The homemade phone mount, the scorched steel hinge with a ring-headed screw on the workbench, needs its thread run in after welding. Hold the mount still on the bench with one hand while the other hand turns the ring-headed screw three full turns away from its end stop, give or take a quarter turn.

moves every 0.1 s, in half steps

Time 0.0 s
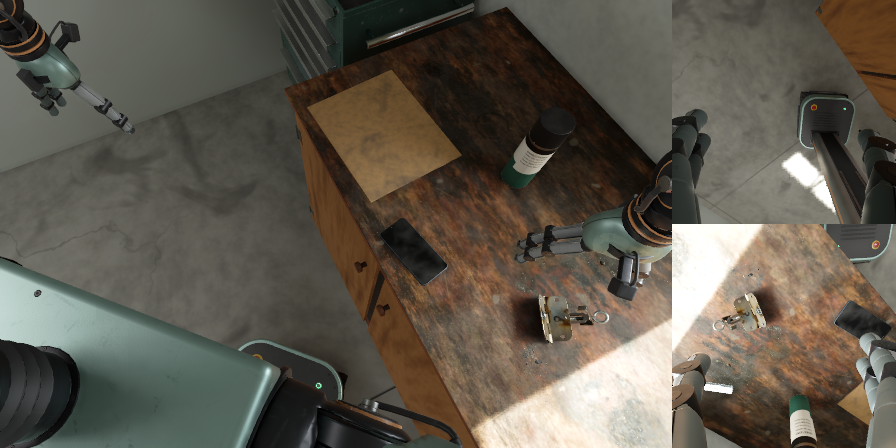C566 R586640293500600500406500534126t500425646i512574647m488574647e577577213 L391641365500600500594500465126t500575645i512426647m488426647e347542311

R498498496t500501500i500499500m500499500 L498498499t500499500i500501500m500501500
R493500502503500503500t500509500i500491500m500491500 L498500499500500497500t500491500i500509500m500509500
R486506512506500505500t500512500i500488500m500488500 L500502497501500493500t500488500i500512500m500512500
R470512527514500511500t500511500i500489500m500489500 L503506497500500484500t500489500i500511500m500511500
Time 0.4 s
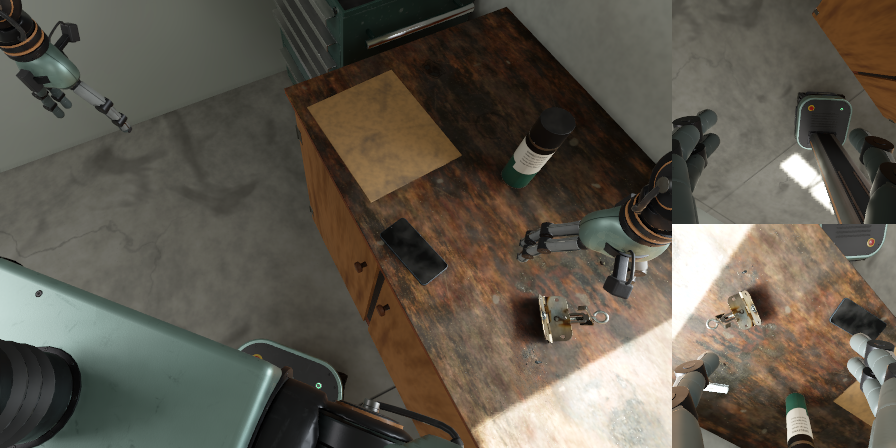C566 R584641294497600503406497534111t500435646i512563647m488563647e577577214 L391641365503600500594497466112t500565646i512436647m488436647e345543311

R452518544525500520500t500508499i500490499m500490499 L505512497499500476500t500492500i500511500m500511500
R436522561533502529500t500507500i500489500m500489500 L510516498499500469500t500493500i500511500m500511500
R426518569538504533500t500506500i500489500m500489500 L515518497500500464500t500494500i500511500m500511500
R427510572539506534500t500506500i500488500m500488500 L522520498500500462500t500494500i500511500m500511500
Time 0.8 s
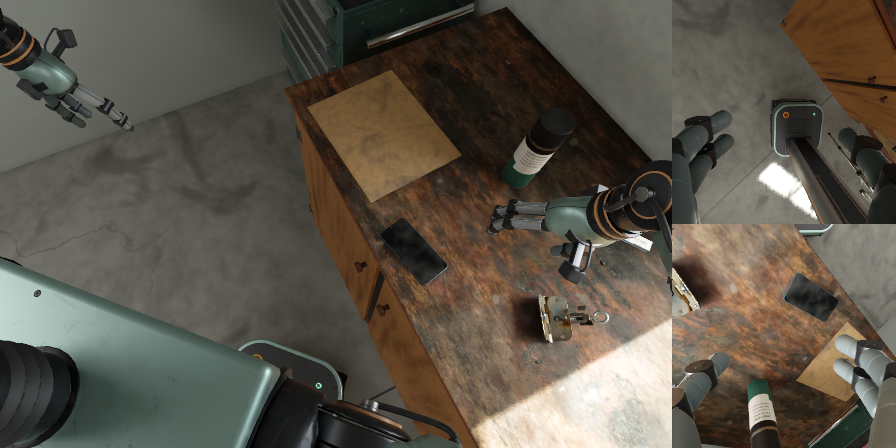C566 R571645308478594526410470532090t500443646i512551647m488551647e578581214 L395645365526597499591475466091t500557646i512449647m488449647e329560310

R425504574541510538500t500507500i500489500m500489500 L530522498500502462500t500494500i500511500m500511500
R434496573541514538500t500508500i500489500m500489500 L536520500502502463500t500493500i500511500m500511500
R442488569540518540500t500508500i500488500m500488500 L540518501500502464500t500492500i500511500m500511500
R456482557534518535500t500509500i500488500m500488500e504534495 L536516500499502469500t500491500i500512500m500512500e483636496
